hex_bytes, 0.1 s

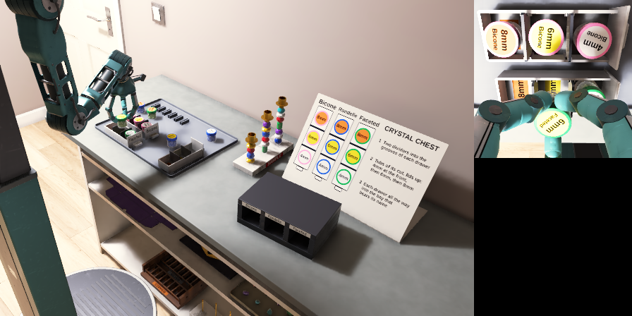R -380 785 1385, 0 100 1, 29 1 -96, 26, tips 0 -11 153, 10 6 152, -37 21 153. Base. Camera 1728, 2 57 82, 100 -3 0

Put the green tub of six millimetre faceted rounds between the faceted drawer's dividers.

7FF7F9817800800800EC8800800800800800800800800800800800800
